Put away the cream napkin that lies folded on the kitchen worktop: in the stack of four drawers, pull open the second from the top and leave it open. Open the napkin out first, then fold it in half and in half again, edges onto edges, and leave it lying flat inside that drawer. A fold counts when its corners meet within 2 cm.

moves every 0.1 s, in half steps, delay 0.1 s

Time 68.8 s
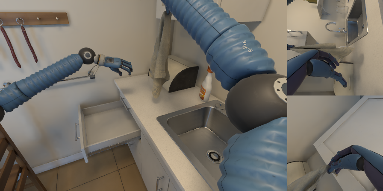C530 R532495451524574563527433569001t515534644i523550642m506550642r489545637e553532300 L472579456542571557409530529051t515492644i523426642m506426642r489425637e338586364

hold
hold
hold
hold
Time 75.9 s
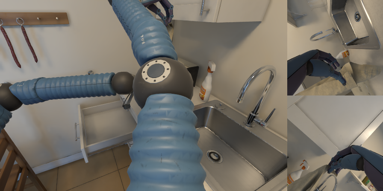C530 R528507435565574516572433518001t515534644i523550642m506550642r490545637e510528310 L515579408514542590401500515042t515487644i523430642m506430642r490430637e365569369

L532502487500466500500
L532502489500464500500t500502500i500498500m500498500r500498500
L532502493502462499500t500503500m500497500r500497500
L530502500502462499500i500498500e588488497
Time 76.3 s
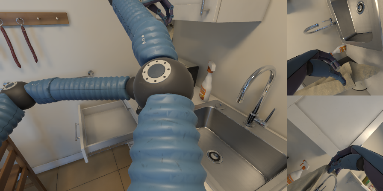C530 R528507435565574516572433518001t515534644i523550642m506550642r490545637e510528310 L520580407493543590400500493043t515487644i523430642m506430642r490429637e380568370

L530504507500462500500m500499500e585486494
L529502511500462500500
L529502516501464502500
L527504518503464501500
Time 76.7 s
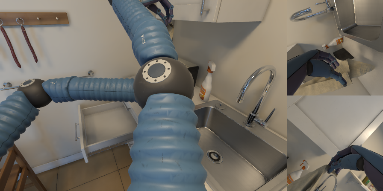C530 R528506435565574516572433518001t515534644i523550642m506550642r490545637e510528310 L525581408469543585406500465047t514490644i523428642m506427642r490427637e398564369

L524502519502464499500
L523502518500468500500
L517498513500476500500
L511498507502486499500
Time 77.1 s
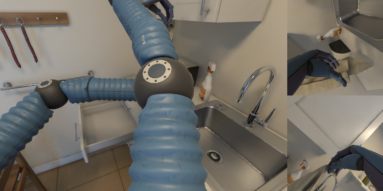C530 R528507435565574516572433518001t515534644i523550642m506550642r490545637e510528310 L529583412448543574418500443047t515490644i523428642m506427642r490427637e415564366

L504498501502494499500
hold
hold
hold
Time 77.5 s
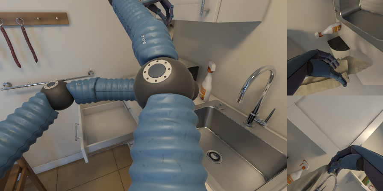C530 R528507435565574516572433518001t515534644i523550642m506550642r490545637e510528310 L530583413443542571422501437047t515490644i523428642m506427642r490427637e419564365

L498496511t500498500i500504500m500503500r500503500
L493496523501500502500t500496500i500505500m500505500r500505500
L490496533i500505500e494506502
L489496536t500496500i500505500m500505500r500505500e492504503
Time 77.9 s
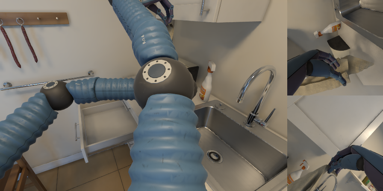C530 R528507435565574516572433518001t515534644i523550642m506550642r490545637e510528310 L529583417443542571422500437041t515487644i523432642m506431642r490430637e418565365

L484496533t500496500m500504500r500504500e487506505
L481494525t500495500
L479494520i500502500m500501500r500502500
L477496514t500499500i500501500m500501500
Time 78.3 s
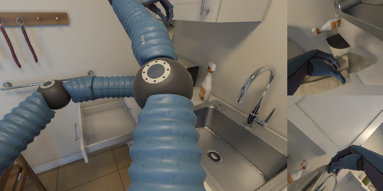C530 R528506435565574516572433518001t515534644i523550642m506550642r490545637e509528310 L525583424443542571422500437031t515482644i523436642m506435642r490435637e415564366

L477496514
L479496512i500499500
L478496510
L478496510
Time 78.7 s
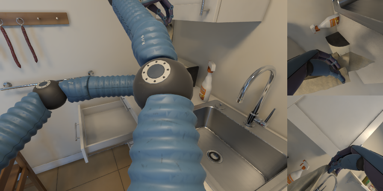C530 R528507435565574516572433518001t515534644i523550642m506550642r490545637e509528310 L520583427443542571422500437030t515482644i523436642m506436642r490436637e410565367

L487496506t500499500
hold
hold
hold
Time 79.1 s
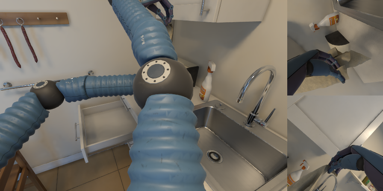C530 R528507435565574516572433518001t515534644i523550642m506550642r490545637e510528310 L518583429443542571422500437030t515481644i523436642m506436642r490436637e407566368

hold
hold
hold
hold
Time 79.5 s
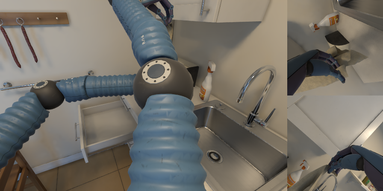C530 R528507435565574516572433518001t515534644i523550642m506550642r490545637e510528310 L518583429443542571422500437030t515481644i523436642m506436642r490436637e407566368

hold
L498496501t500498500i500502500m500501500r500501500
L493496504r500504500
L490496508t500492501i499504499m500502500r500506500
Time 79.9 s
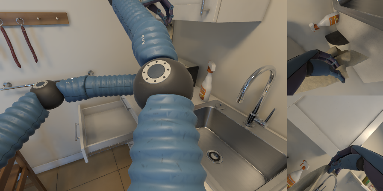C530 R528507435565574516572433518001t515534644i523550642m506550642r490545637e510528310 L517583429443542571422500437028t515480644i523437642m506437642r490436637e407566368

L491496510t500498500i500503500m500502500r500502500
L494496506t500496499i500505500m500505500r500503500e497500499
L495498504t500498499r500502500
L498496501t500499500i500501500m501500500r500503500
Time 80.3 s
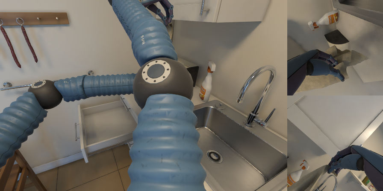C530 R528507435565574516572433518001t515534644i523550642m506550642r490545637e510528310 L515583432443542571422500437019t515475644i523442642m506441642r490441637e405565368

Lt500495500i500504499m500502500r500505500
Lt499500500i500501500r500501500
Lt500497499i500503500m500504500r500502500
Lt500499500i500499500m500499500r500502500
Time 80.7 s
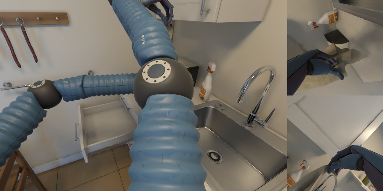C530 R528507435565574516572433518001t515534644i523550642m506550642r490545637e510528310 L515583432443542571422500437013t515472644i523445642m506443642r490445637e405565368

Lt501494500i500503499m500501499r500504500
Lt500501500i500501500m500501500r500501500
Lt500498500i500504501m500504501r500502500
Li500503501m500504501
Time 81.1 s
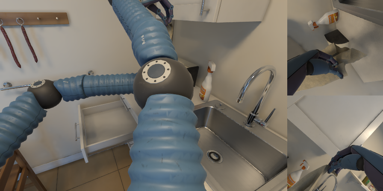C530 R528507435565574516572433518001t515534644i523550642m506550642r490545637e510528310 L515583432443542571422500437009t515469644i523446642m506444642r490447637e405565368

Li500503500m500505500
Lt500495500i500502499m500501499r500504500
Lt501489499i499505498m500502499r500504500
Lt501483498i498507497m500503498
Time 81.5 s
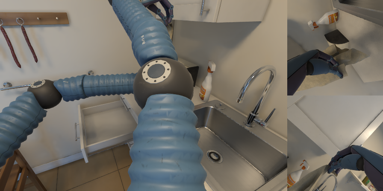C530 R528507435565574516572433518001t515534644i523550642m506550642r490545637e510528310 L515583432443542571422500437001t515466644i523450642m506449642r490451637e405565368

Lt501484498i498508497r500502500
Lm500505498
Lt501485498r500501500
hold
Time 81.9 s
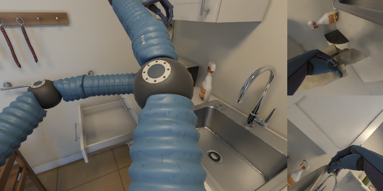C530 R528507435565574516572433518001t515534644i523550642m506550642r490545637e510528310 L515583432443542571422500437000t515463644i522450642m506449642r490453637e405565368

hold
hold
hold
hold
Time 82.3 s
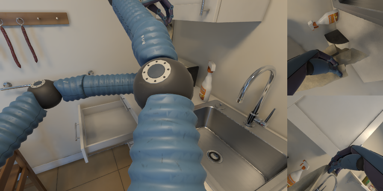C530 R528507435565574516572433518001t515534644i523550642m506550642r490545637e510528310 L515583432443542571422500437000t515463644i522450642m506449642r490454637e405565368

hold
hold
hold
hold
R502498495500498500500 L497496492500506500500
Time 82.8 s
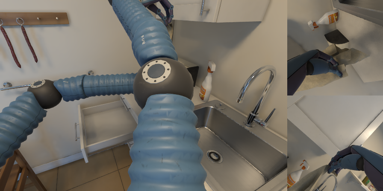C530 R528507435565574516572433518001t515534644i523550642m506550642r490545637e510528310 L515583432443542571422500437000t515463644i522450642m506449642r490454637e405565368

R502498495500494500500 L489494487500512500500
R504498494500488500500 L481494481500518500500
R504500494501486502500 L475492477498524501500
R507500496501484502500 L473492476498526501500
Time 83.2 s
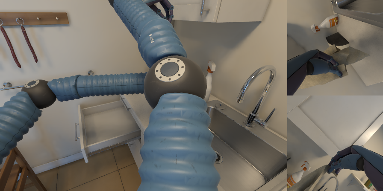C530 R528507436564574520571433522001t515534644i523550642m506550642r490545637e515527309 L513583430451542576416500446000t515463644i522450642m506449642r490454637e399565369

R506502498501484502500 L470492481500528500500
R510502499501484502500 L471490484500528500500
R511504501500484500500 L470486487500528500500
R515502501500484500500 L470482493497528499500r500501500e429506497
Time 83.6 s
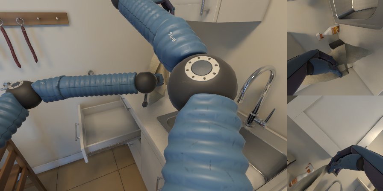C530 R529508437561574527568433530001t515534644i523550642m506550642r490545637e526525306 L507581427467542585407500464000t515463644i522450642m506449642r490454637e383567370

R518504502501482502500 L468480498498528501500i499509496
R521506506501480502500 L467474507500528500500
R525508506500480500500 L467470514500530500500
R530510509500480500500 L464462523502530499500
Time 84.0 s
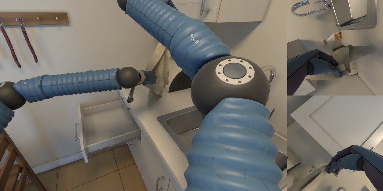C530 R533510439557574535563433539001t515534644i523550642m506550642r490545637e536526303 L501577428485542589401500484000t515463644i523450642m506448642r490455637e367568369

R534510512502478499500 L462458530502532499500t501485498
R536512513502476499500e556532496 L462454538502532499500e437498483
R541514514502476499500 L462450545502532499500e444494483
R546516516502476499500 L466446550502530499500e457490485
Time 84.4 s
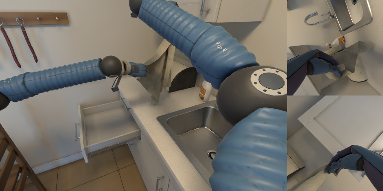C530 R539513443551574544556432549001t515534644i523550642m506550642r490545637e548529300 L494569435506541591400500507000t515463644i523450642m506448642r490455637e352568366

R546516518502476499500 L470446555502530499500
R546514518504476499500 L475442557504528499500
R546518518502476499500 L478444560506526498500
R549516519502478499500 L485446562504522499500
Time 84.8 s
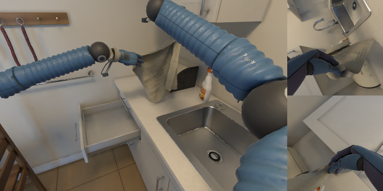C530 R548517448544573553546431556001t515534644i523550642m506550642r490545637e560534297 L489558447526539588404500528000t514463644i523451642m506448642r490455637e345565363

R547514520502482499500 L494448561504518499500
R546516518503484501500 L503450558504514499500
R563524523501484502500 L512454559504510499500
R576534531498486505500r499507503 L526462563504506501500e565502516
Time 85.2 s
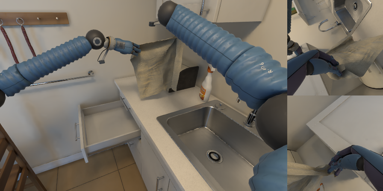C530 R552518451539569561535428559000t515534644i523550642m506549642r491536634e568538295 L487546460537537585408501540000t514463644i523451642m506448642r490455637e350566365

R589542539492488509500 L537468564504504501500e571498516
R606548544490488514500 L547468564e579496513
R513510508499500503500 L507514496498500501500e483506499
hold
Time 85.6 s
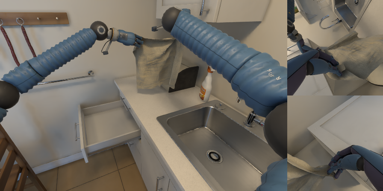C530 R553518452540562568526421556000t515532644i523549642m507546642r491530631e573541294 L492538470540535585409500542000t514463644i523451642m506448642r490455637e366565368

R509502508490498514500i499495498 L488524483
R522486497 L497480486502500499500
R518480490 L486484484502498499500
R513482494 L485492488
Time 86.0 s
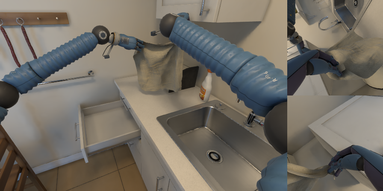C530 R553521454543561567526421555000t515534644i523549642m507548642r491534634e573541293 L492544468539536585409500542000t514463644i523451642m506448642r490455637e360566368

R511482494
R513482494 L501498496
L501498496
R516484492 L502496495
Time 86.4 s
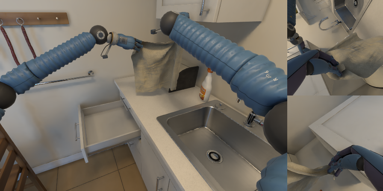C530 R553521453541563566528422557000t515534644i523549642m506548642r491534634e572541294 L490543467539536585409500542000t514463644i523451642m506448642r490455637e358566367

R509490489
R502500482 L503498497
R497512473
R491528467 L501496496
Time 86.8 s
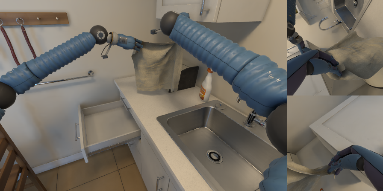C530 R553522452540564566528423557000t515534644i523549642m506550642r490541636e573541293 L490544467539536585409500542000t514463644i523451642m506448642r490455637e357566367

R490538470t501510499i499495498
R493540473t500507500i499497499m500498499
R496532476t500505500 L499498498
R497522480
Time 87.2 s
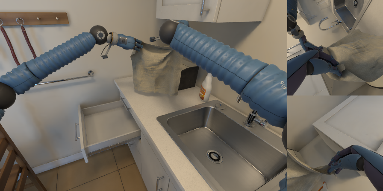C530 R551530446539565565529424558000t515534644i523549642m506550642r489544637e579543290 L490544467539536585409500542000t514463644i523451642m506448642r490455637e357566367

R499508485i500497499 L502494495
hold
hold
R501498497
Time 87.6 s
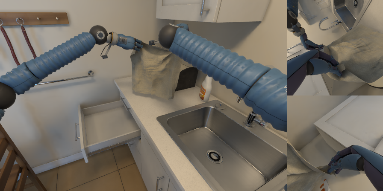C530 R551532444539565565529424558001t515534644i523549642m506550642r489544637e581544288 L490543467539536585409500542000t514463644i523451642m506448642r490455637e357566367

hold
hold
R503496497
R504496499
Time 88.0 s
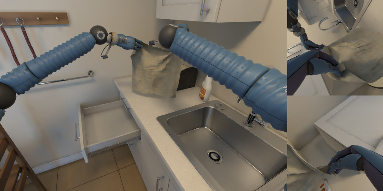C530 R551533444539565565529424558001t515534644i523549642m506550642r489544637e581545288 L490544467539536585409500542000t514463644i523451642m506448642r490455637e357566367

hold
hold
hold
hold
